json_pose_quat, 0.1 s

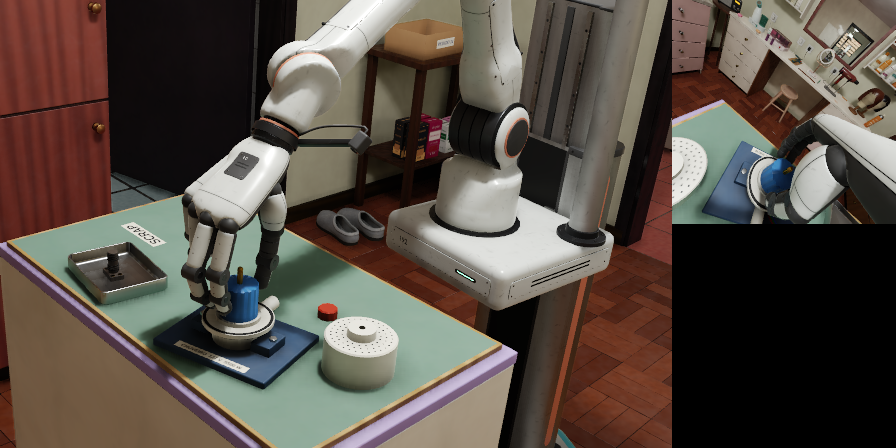R 665 126 100, 0 0 -100, 97 24 0, 62, tips 21 24 177, 34 108 178, 9 108 178, -14 57 94, -30 56 85. Base. Camera 1233 981 671, -59 -69 -42, -78 62 8
{"arm": {"position": [0.665, 0.126, 0.100], "rotation": [0.000, -0.615, -0.788, 0.002], "gripper": 0.062, "thumb": [0.021, 0.024, 0.177], "index": [0.034, 0.108, 0.178], "middle": [0.009, 0.108, 0.178], "ring": [-0.014, 0.057, 0.094], "little": [-0.030, 0.056, 0.085]}, "base": [0.000, 0.000, 0.000]}

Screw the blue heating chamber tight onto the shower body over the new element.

{"arm": {"position": [0.670, 0.116, 0.105], "rotation": [0.000, -0.608, -0.794, 0.002]}}
